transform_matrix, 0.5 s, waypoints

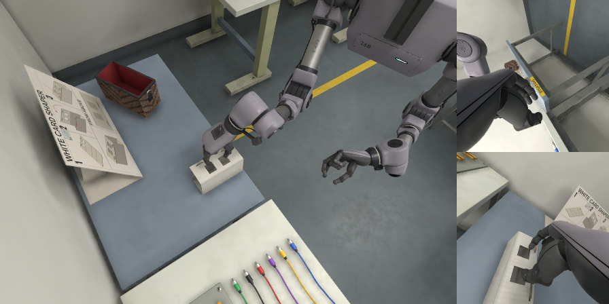R 639 -267 127, 0 0 -100, 84 -54 0, 27, tips 15 17 124, 23 75 126, 5 44 74, -11 40 66, -27 38 60. L 433 73 48, 94 -14 -30, 19 97 14, 26, tips 15 -26 124, 22 -68 125, 5 -67 125, -11 -40 66, -27 -38 60. Base. Camera 983 -15 935, -41 -25 -87, -58 82 4
right matrix: 0.540 0.842 -0.002 0.639 0.842 -0.540 0.004 -0.267 0.002 -0.004 -1.000 0.127; gripper: 0.027; thumb: 0.015 0.017 0.124; index: 0.023 0.075 0.126; middle: 0.005 0.044 0.074; ring: -0.011 0.040 0.066; little: -0.027 0.038 0.060
left matrix: -0.276 0.187 0.943 0.433 0.185 0.973 -0.139 0.073 -0.943 0.136 -0.303 0.048; gripper: 0.026; thumb: 0.015 -0.026 0.124; index: 0.022 -0.068 0.125; middle: 0.005 -0.067 0.125; ring: -0.011 -0.040 0.066; little: -0.027 -0.038 0.060
base: 0.000 0.000 0.000

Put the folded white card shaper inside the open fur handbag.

right matrix: 0.540 0.842 -0.002 0.640 0.842 -0.540 0.004 -0.266 0.002 -0.004 -1.000 0.103; gripper: 0.018; thumb: 0.015 0.023 0.124; index: 0.023 0.069 0.126; middle: 0.005 0.044 0.075
